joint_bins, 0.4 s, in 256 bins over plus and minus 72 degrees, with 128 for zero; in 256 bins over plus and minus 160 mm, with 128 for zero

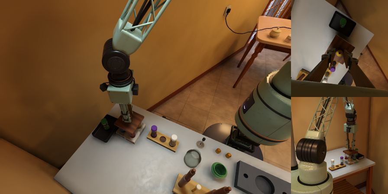R joints -35 45 100 0 35 -168, 687 455 172, 0 0 -100, 39 -92 0, 37. Torso joints 153. Camera 416 755 771, 32 -56 -76, -88 -47 -2

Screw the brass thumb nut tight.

128 128 128 128 128 128 36 128
